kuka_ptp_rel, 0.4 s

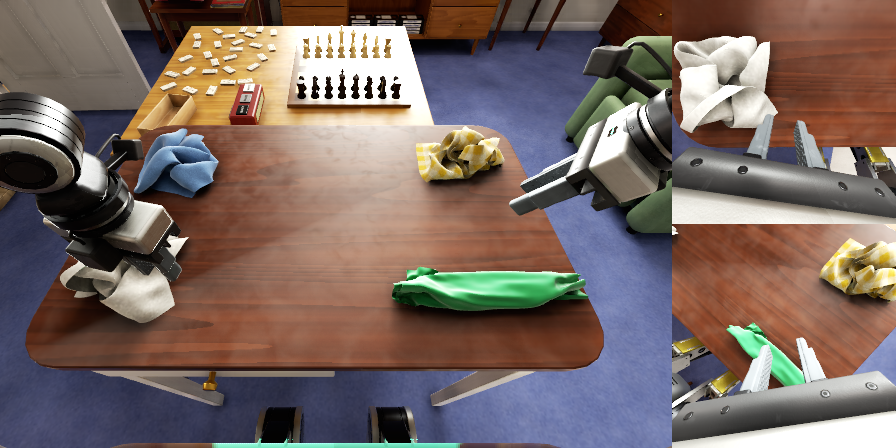R joints 73 83 -72 128 96 -67 -7, 371 -246 963, 23 38 -89, 78 -62 -6, 34. L joints 110 66 -124 135 84 -73 55, 305 238 891, 0 -1 -100, -23 -97 1, 29. Torso joints 396. Base. Head 0 54. Camera 113 0 1259, 58 0 -81, 0 -100 0

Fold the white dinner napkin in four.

R: PTP_REL {A1 0.54, A2 -1.32, A3 -3.04, A4 0.21, A5 1.41, A6 12.43, A7 8.92}
L: PTP_REL {A1 -5.91, A2 3.24, A3 1.83, A4 0.96, A5 -5.14, A6 -0.22, A7 8.95}
SET_torso({t1 0.8})
